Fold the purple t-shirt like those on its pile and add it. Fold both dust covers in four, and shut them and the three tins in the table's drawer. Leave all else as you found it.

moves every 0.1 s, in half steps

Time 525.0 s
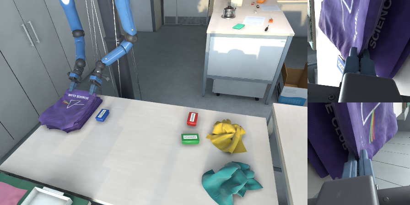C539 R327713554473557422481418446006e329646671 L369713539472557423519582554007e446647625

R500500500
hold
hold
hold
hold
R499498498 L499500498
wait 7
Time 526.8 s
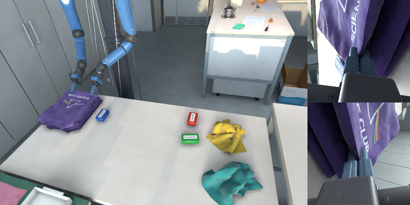C539 R328716556473555421482416448006e329646671 L369716541472554421518584551007e446647624

R501506504496502501500 L501504504
L501502502498500501500
R500498500498500501503 L500500500500500500503
R497496499 L500498500500500500500
R497496499500500500512 L499496498499500498511
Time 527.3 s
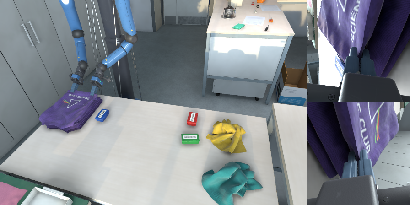C539 R328717556472553420482415450006e329646671 L369716542472553420517585550007e446647624

R499494496 L499494496
R499492496500500500508 L498492494500500500513
R499492496 L499492496
R499492498 L499492498
R501494504 L501494504
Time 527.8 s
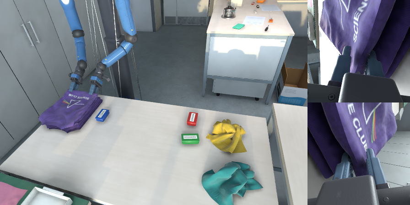C539 R328715555472553420482415450026e329646671 L369715541473553420518585550027e446647624

R504496511500500500503 L504496511498500501503
R507498521 L507498521
R510498528 L510496528500500500500
R511496532 L511496532
R512494534 L512496534
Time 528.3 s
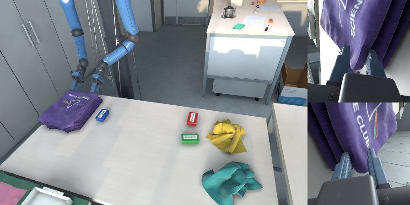C539 R329714560472553420482415450029e326645676 L371714546472553420518585550030e451646625

R512494534 L512494534
R511492532 L511492532
R511488530502500499500 L511488530502500499500
R508482529504500499500 L508482529504500499500
R509470524506500498500 L507470525506500498500
